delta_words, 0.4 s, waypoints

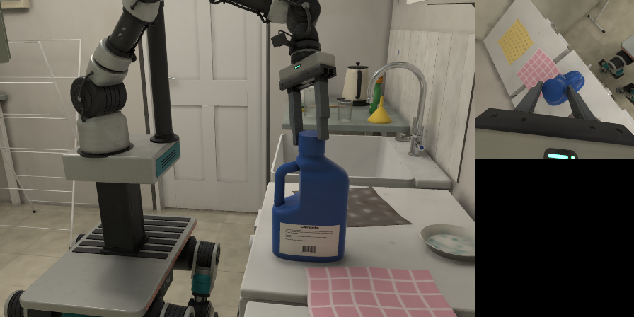R 150 226 828, 2 90 -44, -56 37 74, 64. Camera 504, -1 31 95, 100 2 0

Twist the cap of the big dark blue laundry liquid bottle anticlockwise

R left 2 down 30 near 2 tipaway 1 ccw 8 tipleft 2 close 22
